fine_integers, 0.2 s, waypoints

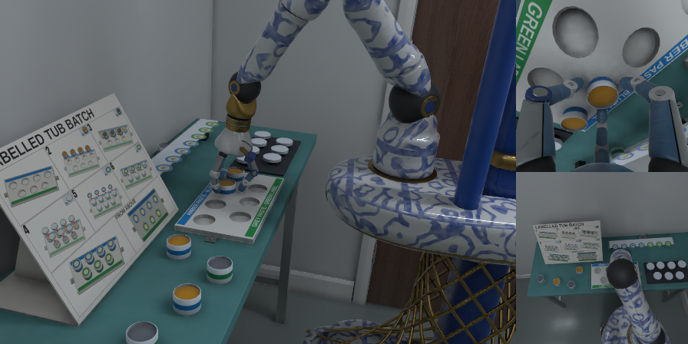R 475 41 34, 14 0 -99, 98 12 13, 59, tips 0 -37 146, 32 19 147, -33 19 147. Base. Camera 216 1181 578, 15 -91 -40, -98 -18 6
47547,4068,3391,20105,22719,1326,5900,0,-3740,14614,3243,1862,14652,-3279,1861,14661,0,0,0

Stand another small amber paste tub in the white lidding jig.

47559,4128,4594,20101,22719,1329,6029,0,-3796,14612,3225,1853,14643,-3294,1878,14654,0,0,0
